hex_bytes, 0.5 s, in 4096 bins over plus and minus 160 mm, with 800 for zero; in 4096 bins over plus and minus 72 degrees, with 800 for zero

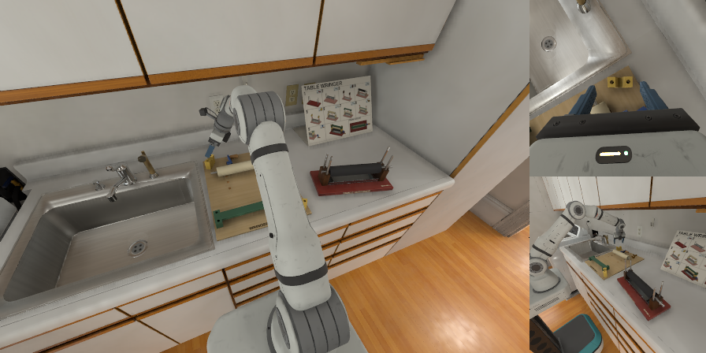R -233 540 736, -49 87 4, 11 1 99, 77. Base. Camera 649, 0 69 72, 100 0 0

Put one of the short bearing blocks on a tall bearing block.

8C182786E7DB7FE8364BB800800800
